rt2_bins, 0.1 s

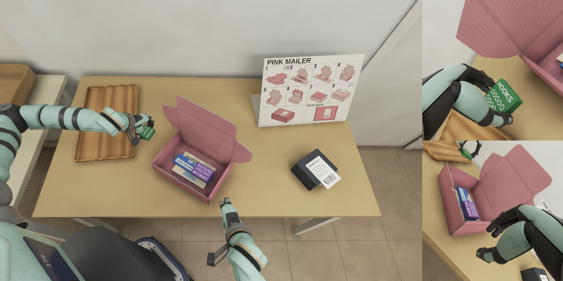R 435 -135 163, 13 16 -98, 63 75 20, 30, tips 12 18 105, 18 61 105, 4 61 105. L 475 289 131, 0 0 -100, -98 -22 0, 45, tips 13 -8 105, 18 -65 105, 3 -65 106. Base. Camera 273 -190 897, 39 31 -87, 67 -74 4

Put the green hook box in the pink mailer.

0 128 128 128 128 128 128 159 128 128 128 128 128 128 128 128 128 133 110 129 128 128 126 160 128 128 128 128 128 128 128 128 128 128 128 128
